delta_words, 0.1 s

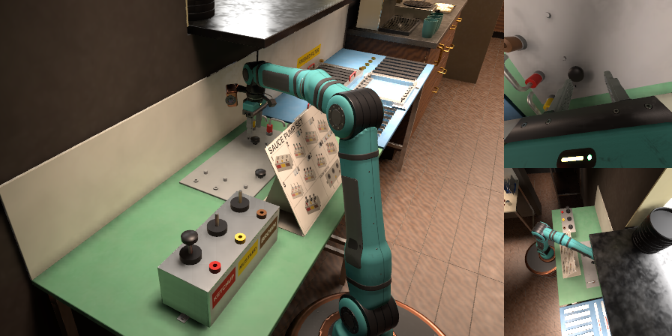R 30 767 1478, 0 100 -1, -49 -1 -87, 58. Base. Camera 1666, 2 54 84, 100 -3 0

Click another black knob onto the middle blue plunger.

R right 7 down 23 away 32 tipaway 0 B500500500
